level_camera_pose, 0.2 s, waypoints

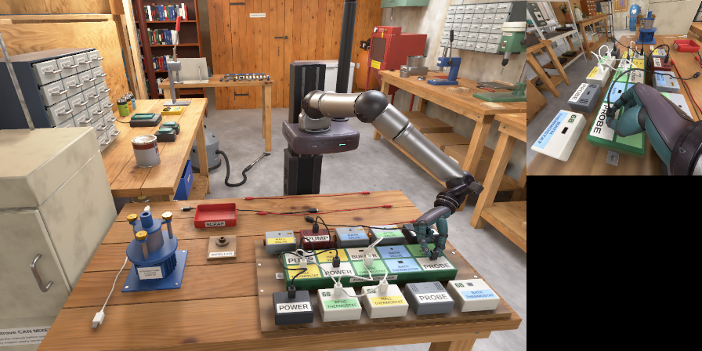R 470 591 681, -3 76 -65, -100 -5 -2, 2, tips 16 36 124, 15 62 125, 7 45 63, -10 43 56, -21 42 51. Base. Camera 670, -1 45 89, 100 1 0
R618648420497576435400495498002t500500500i500500500m500500500r500500500l500500500 B500500500

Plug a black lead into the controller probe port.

R618650421498576435400495497000t503532484i507465482l500500499
